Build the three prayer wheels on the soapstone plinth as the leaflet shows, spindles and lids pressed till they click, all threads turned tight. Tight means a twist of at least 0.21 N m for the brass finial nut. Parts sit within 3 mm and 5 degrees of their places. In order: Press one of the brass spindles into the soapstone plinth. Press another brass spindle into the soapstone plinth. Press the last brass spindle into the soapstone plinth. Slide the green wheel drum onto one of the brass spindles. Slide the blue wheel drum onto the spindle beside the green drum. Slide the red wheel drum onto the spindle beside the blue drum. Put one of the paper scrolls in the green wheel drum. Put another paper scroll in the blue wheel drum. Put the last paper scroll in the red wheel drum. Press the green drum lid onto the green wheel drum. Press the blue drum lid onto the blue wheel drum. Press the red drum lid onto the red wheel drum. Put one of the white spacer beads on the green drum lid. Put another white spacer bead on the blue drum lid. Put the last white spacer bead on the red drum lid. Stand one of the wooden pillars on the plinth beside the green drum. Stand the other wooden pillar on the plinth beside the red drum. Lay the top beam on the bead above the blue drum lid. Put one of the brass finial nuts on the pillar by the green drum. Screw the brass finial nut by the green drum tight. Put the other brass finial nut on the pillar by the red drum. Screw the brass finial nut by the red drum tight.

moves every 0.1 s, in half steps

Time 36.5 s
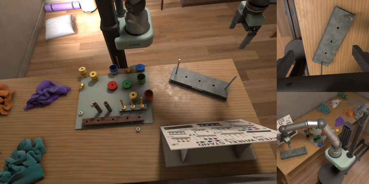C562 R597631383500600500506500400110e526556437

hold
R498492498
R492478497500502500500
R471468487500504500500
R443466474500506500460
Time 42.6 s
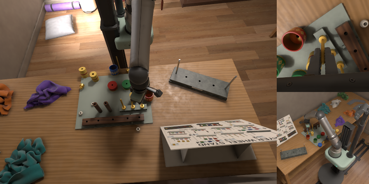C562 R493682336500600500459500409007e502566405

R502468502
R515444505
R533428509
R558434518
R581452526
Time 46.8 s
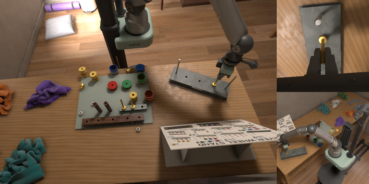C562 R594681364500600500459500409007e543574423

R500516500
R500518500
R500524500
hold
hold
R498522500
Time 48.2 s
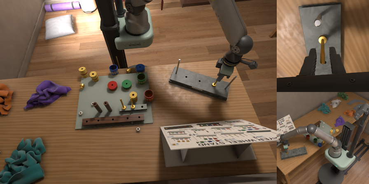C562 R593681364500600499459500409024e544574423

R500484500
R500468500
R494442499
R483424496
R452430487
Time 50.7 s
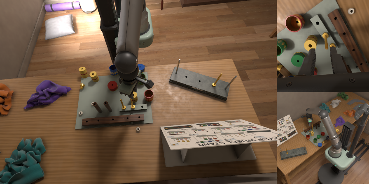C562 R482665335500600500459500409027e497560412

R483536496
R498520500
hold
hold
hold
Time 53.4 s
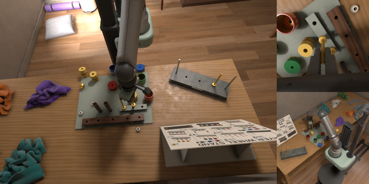C562 R483674335500600500459500409007e497564407

R555434523
R578450532
R590464539
R592474539
R594480539
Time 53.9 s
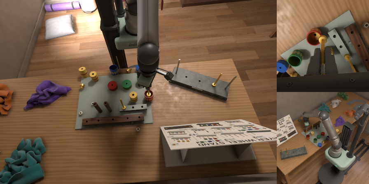C562 R505663344500600499459499409007e503556420

R597484540
R597486540
R595488541
R597490540
R597490540
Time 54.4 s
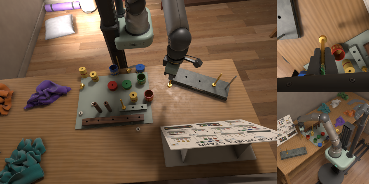C562 R532659355500600500459500409007e510553428

R596492538
R597494540
R597496540
R595500541
R597506540
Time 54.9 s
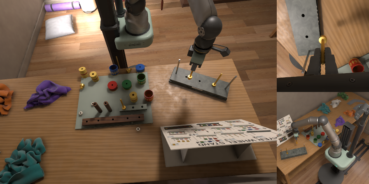C562 R558659365500600500459500409007e518554433

R594514539
R584530534
R567542529
R540540518
R515532507
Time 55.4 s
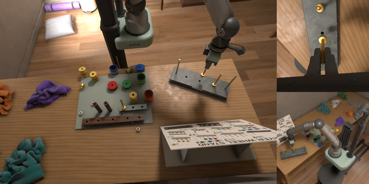C562 R576667372500600500459500409007e529559432

R502518500
hold
hold
hold
R500510502
R498520502
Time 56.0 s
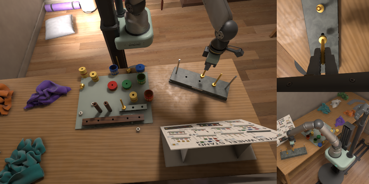C562 R576671372500600500459500409007e530560431

R498528500
R498532500
R500530502
R500522500500500498500
R498518500
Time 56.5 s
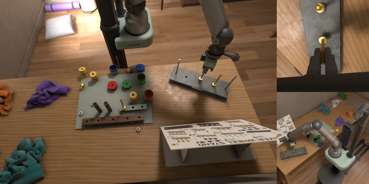C562 R576678372501600500459500409007e532562429

R500514500
R500508500
hold
hold
hold
R500504500
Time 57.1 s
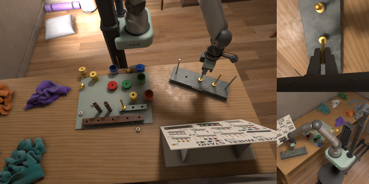C562 R576680372501600500459500409007e533563428

R500510500
R500514500
R500516500
R500518500
R500522500
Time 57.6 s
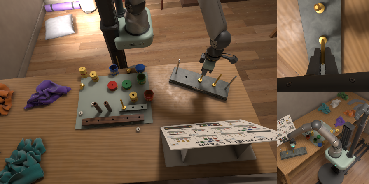C562 R576681372501600500459500409007e534564427

R498522500
R498522500500500502500
hold
hold
R498508502
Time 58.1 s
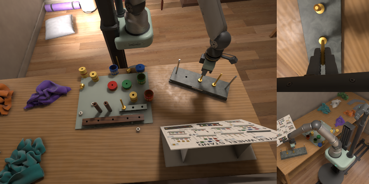C562 R576682372501600499459500409007e534564427

R498500502500500502517
R498498500
hold
hold
R500498500
R500484500
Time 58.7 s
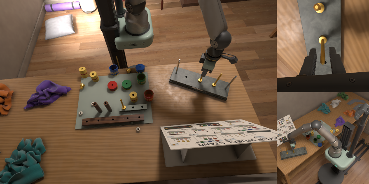C562 R576681372500600499459500409024e534564427

R500468500
R496444498
R485426495
R456428484
R427444473500500500503
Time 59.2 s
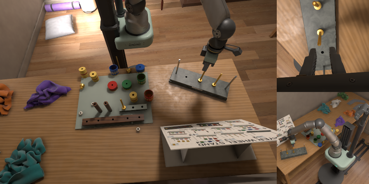C562 R571666371501600499459499409024e526558432

R408462465
R404474464
R402482462
R400486462
R400490462
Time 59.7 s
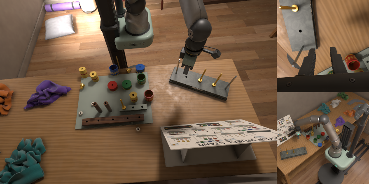C562 R545659361501600499459500409027e513553433

R400494462
R400496462
R400496462
R400496462500500502500
R399498460
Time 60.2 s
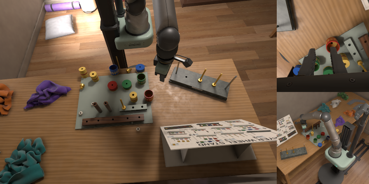C562 R517657351501600499459500409027e505552429

R399500460
R400500462
R400504462
R400508462
R400514462
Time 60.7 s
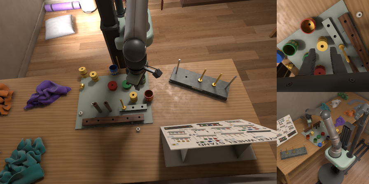C562 R489658342500600500459500409027e498555420

R404520462
R414536467
R429548473
R458546484
R485534493
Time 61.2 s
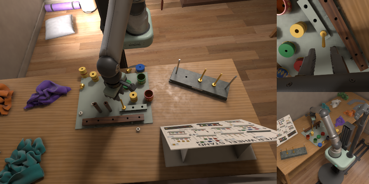C562 R468668334500600500459500409027e492562408

R500518500
hold
hold
R500500500
R500502500
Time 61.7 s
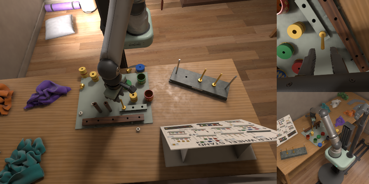C562 R468670334500600499459500409027e492563407

R500510500
R502518500
R500522500
R500524500
R500526500
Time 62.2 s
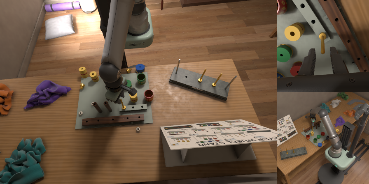C562 R468675334500600500459500409027e492565405

R500526500
R500524500
R500524500
R500522500
R500518500
